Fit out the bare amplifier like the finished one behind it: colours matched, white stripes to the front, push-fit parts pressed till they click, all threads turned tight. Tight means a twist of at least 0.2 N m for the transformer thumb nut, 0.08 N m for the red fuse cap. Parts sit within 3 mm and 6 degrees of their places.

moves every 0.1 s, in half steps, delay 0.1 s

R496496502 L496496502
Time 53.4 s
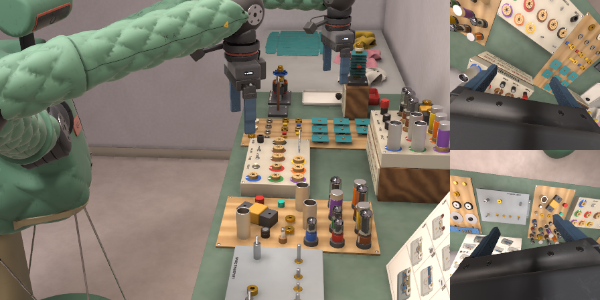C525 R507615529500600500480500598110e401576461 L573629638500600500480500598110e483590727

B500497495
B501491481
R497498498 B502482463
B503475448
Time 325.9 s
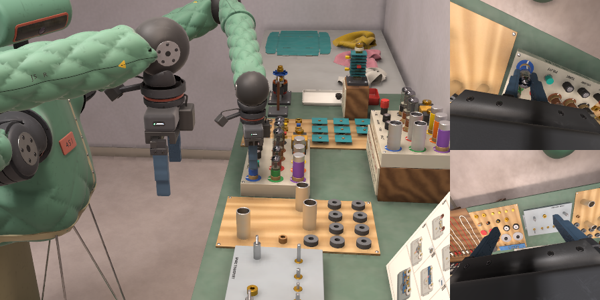C525 R475615471500600500508500600110e355576435 L516681611500600500497500600022e497598732

L499530502
hold
L499530502
hold
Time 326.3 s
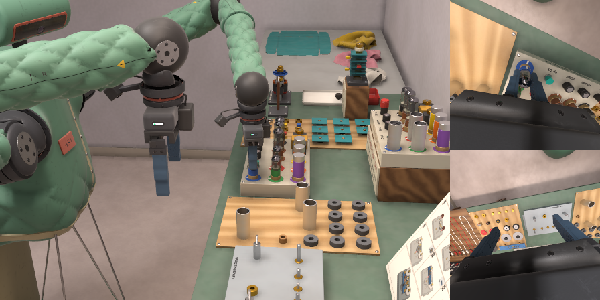C525 R475615471500600500508500600110e356576435 L516681611500600500497500600022e497599732

hold
L499516502
L499504502e502498494
L497498500
L497494500
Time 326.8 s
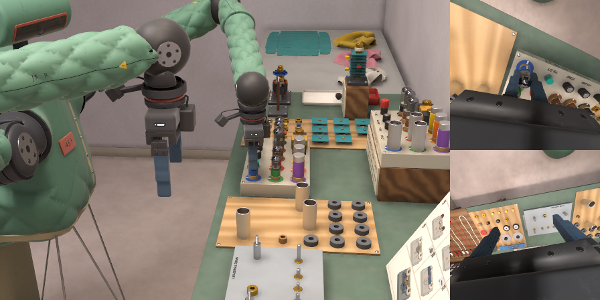C525 R476615471500600500508500600110e356576436 L516681611500600500497500600022e496598732

L497492500
hold
hold
L497492500500500500522
hold
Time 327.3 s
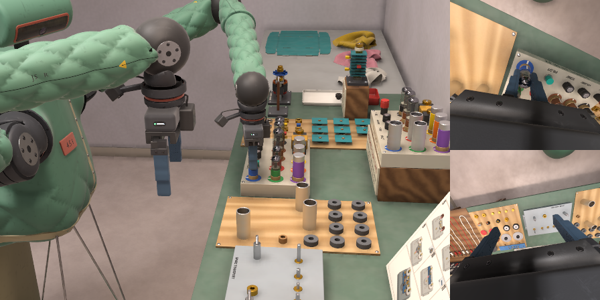C525 R476615471500600500508500600110e355577436 L516681611500600500497500600022e496598732

hold
hold
hold
hold
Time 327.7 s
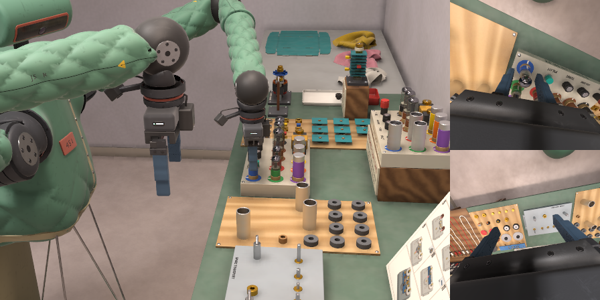C525 R475615471500600500508500600110e355576436 L515681610500600500498500600044e496597732

L500484503
L499454502
L496430495
L494424484e497468480
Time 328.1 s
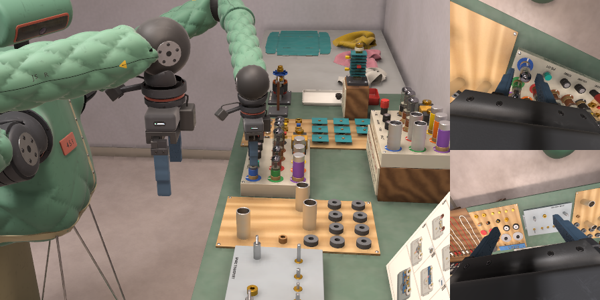C525 R476615471500600500508500600110e355576436 L516673610500600500497500600044e495594733

L491438457500504500500e508468454
L488458427500506500500e524476426
L483480404500508500500e534486404
L483494397500508500500e537494394
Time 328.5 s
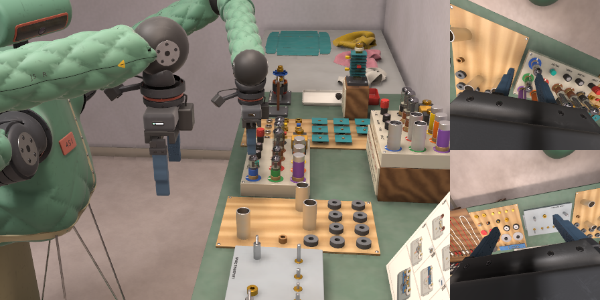C525 R475615471500600500508500600110e355576435 L514664597500600500501500600044e498588720

L482504394500510500500e536502388
L481510396498508499500e532506390
L481516396498508499500e530512386
L481520396498508499500e527516387
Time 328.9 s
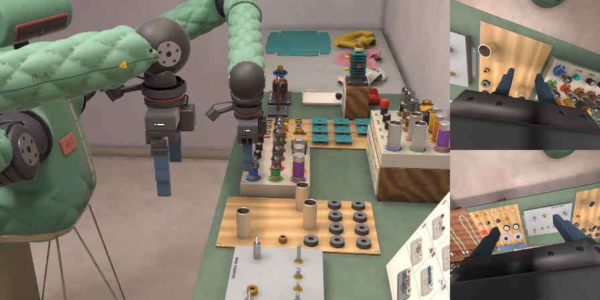C525 R476615471500600500508500600110e355576436 L510666575500600500507500600044e504588699

L483528400498508499500e523522389
L483536407498508499500e521528395
L487540432500506500500e517530418
L492536460
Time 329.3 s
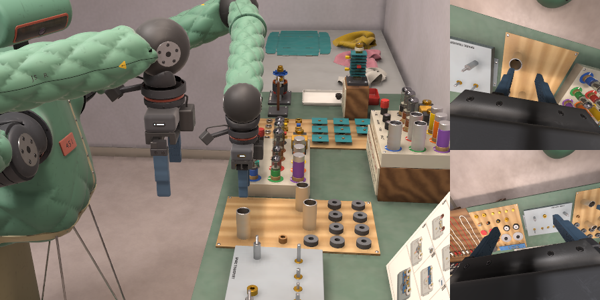C525 R476615471500600500508500600110e355576436 L508673556500600501512499599044e508591679

L496528485
L497516498
L498508503
hold
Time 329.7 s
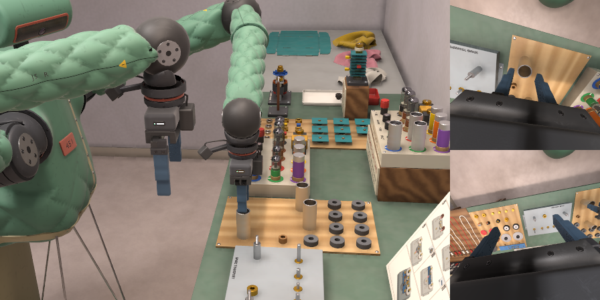C525 R475615471500600500508500600110e355576436 L507678553500600500513500599044e509594676

hold
L497496500
hold
hold
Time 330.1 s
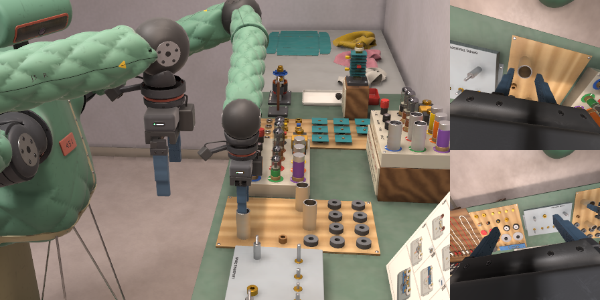C525 R475615471500600500508500600110e355576436 L507678553500600500513500599044e509594676

L499524502
L499548502
L498554503
L498538503
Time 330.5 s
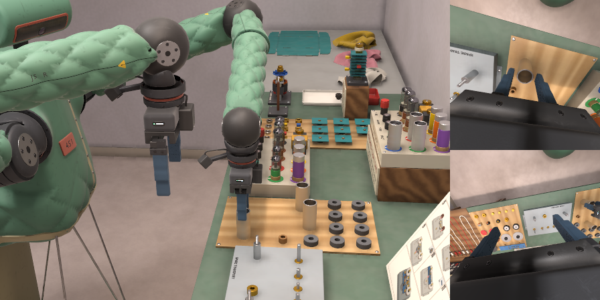C525 R476615471500600500508500600110e355576436 L507686553500600501513499599044e510598675

L499518502
hold
hold
L498496503
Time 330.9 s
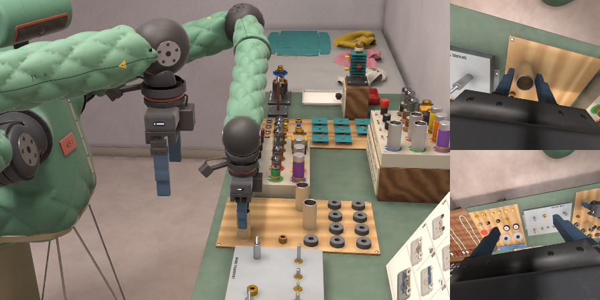C525 R475615471500600500508500600110e355576436 L507689553500600500513500599044e511599675

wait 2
L499498502500502500460
L499496502500502500460
L499496502500500500460
L499496502498500499468e500502493
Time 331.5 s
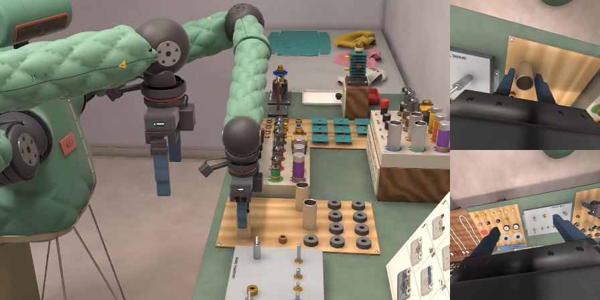C525 R475615471500600500508500600110e355576436 L507688553500600501513499599032e511599675

Le500500493
L498498503500500500500
L498482506
L502454511
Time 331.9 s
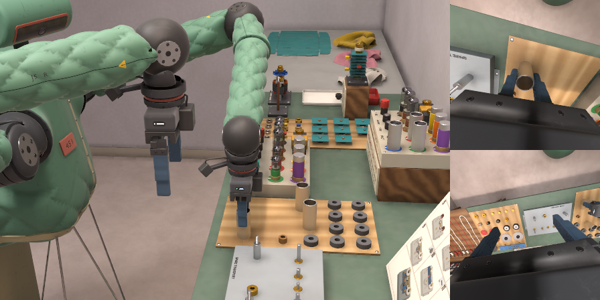C525 R475615471500600500508500600110e355576436 L507688554500600500513500599032e510598675

L511430530
L520424558
L525432582e487478577
L533438595e484482587
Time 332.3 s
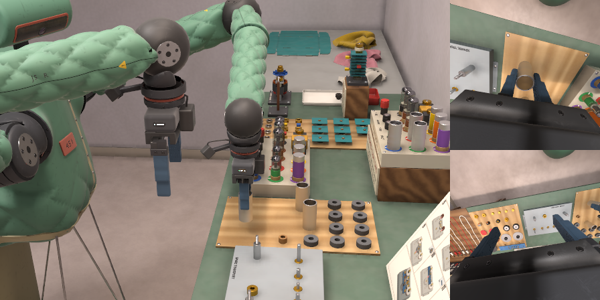C525 R475615471500600500508500600110e355576436 L510676561500600500513500599032e508592688

L533452598e483490589
L535458602e482496590
L536462604e479498591
L536464604e476502589
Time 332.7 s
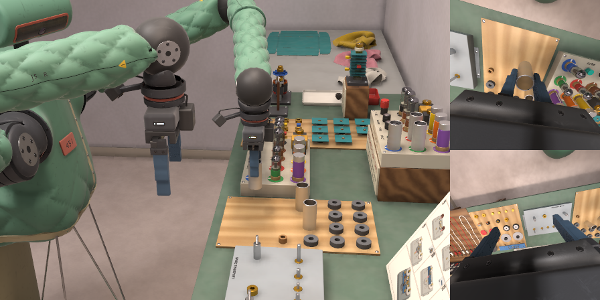C525 R476615471500600500508500600110e355576436 L518666581500600500513500599032e503590708

L536466604e474504585
L536464604e472506583
L535464602e471508582
L536468604e468512578
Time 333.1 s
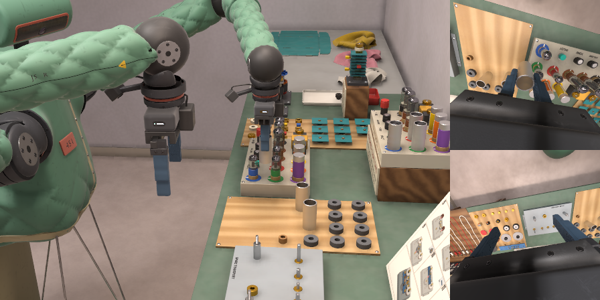C525 R475615471500600500508500600110e355576435 L525659603500600500513500599032e496590728

L535480599e472516571
L530498588e477520560
L521524564e488526541
L510552534e503532517
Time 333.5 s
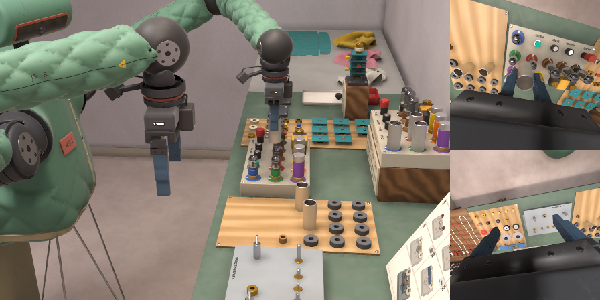C525 R475615471500600500508500600110e355577435 L532657622500600500513500599032e490593741

L503564512e513534502
L499556502e516530494
L499534502e512520494
L496520502e509514494
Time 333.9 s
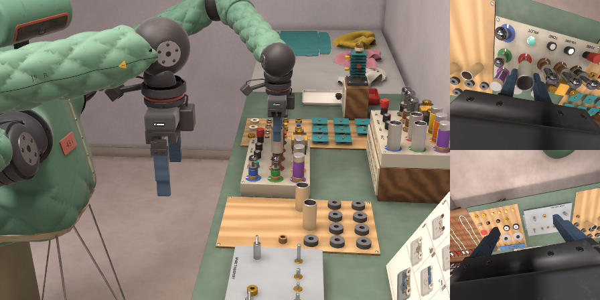C525 R476615471500600500508500600110e355577435 L533669624500600500513500599032e491598742

L498510503e506508495
hold
hold
hold
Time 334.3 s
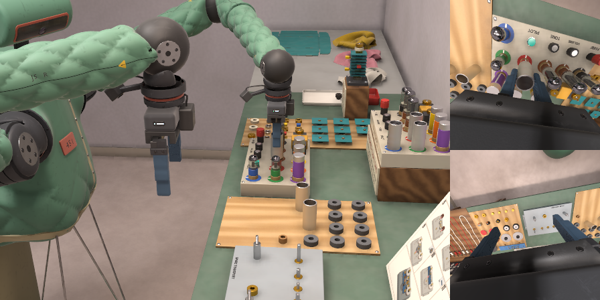C525 R476615471500600500508500600110e355577435 L533671624500600500513500599032e491599742

L497498500
L497500500
L499502502
L499504502
L498506503
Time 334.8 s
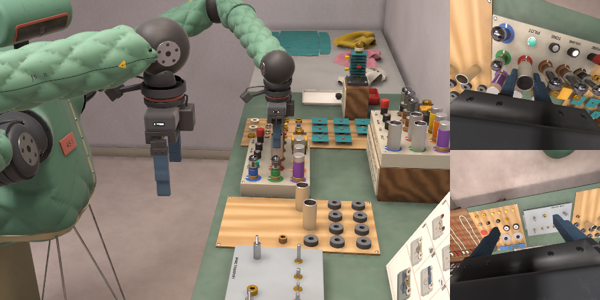C525 R475615471500600500508500600110e355577435 L533672624500600500513500599032e492599742

L498508503
L499508502
L499508502
hold
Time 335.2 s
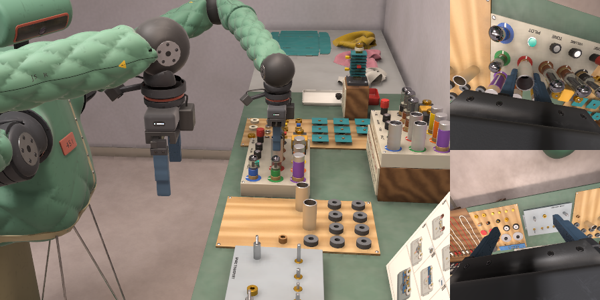C525 R476615471500600500508500600110e355577435 L533674624500600500513500599032e492600742

hold
hold
L497508500
L499520502
L499528502
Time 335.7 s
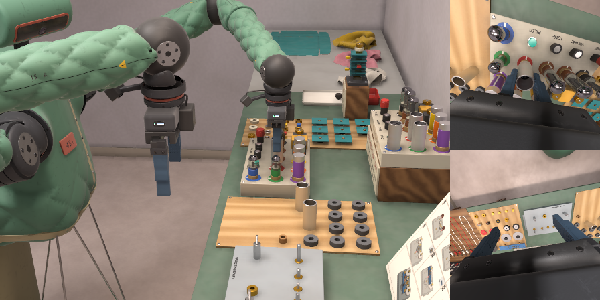C525 R475615471500600500508500600110e355577435 L533676624500600500513500599032e492602742

L499526502
L499522502
L498520503
L499524502e510512490
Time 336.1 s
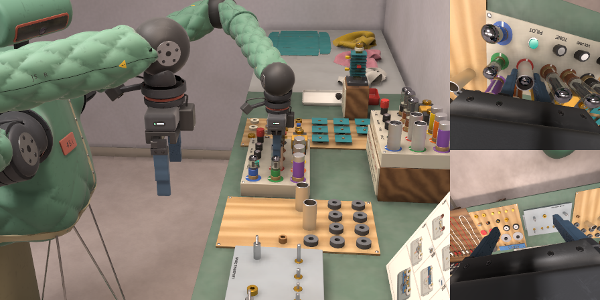C525 R475615471500600500508500600110e355576435 L533680624500600500513500599032e493604742

L499528502e509512491
L499530502e509512491
hold
hold
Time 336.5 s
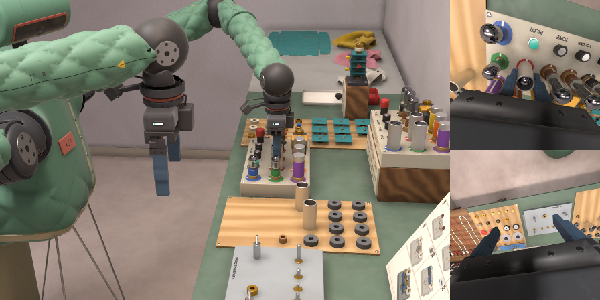C525 R475615471500600500508500600110e356576436 L533681624501600500513500599032e493603742

hold
L498512503
L498502503
L499496502
L499492502
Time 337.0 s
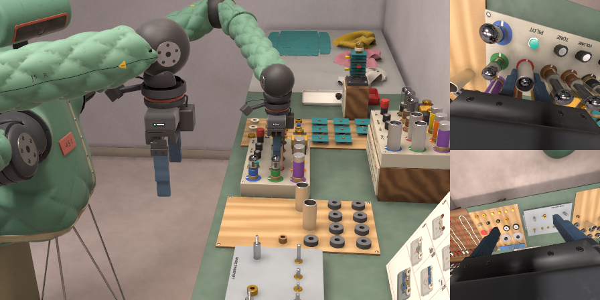C525 R476615471500600500508500600110e355576436 L533681624501600500513500599032e493604742

hold
hold
hold
L499492502500500500512
hold
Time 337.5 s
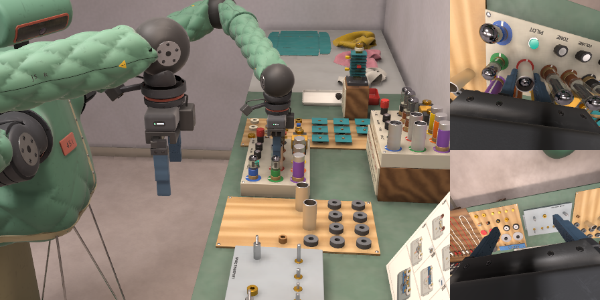C525 R476615471500600500508500600110e355577436 L533681624501600500513500599032e493603742

hold
hold
L498482503
L498454503
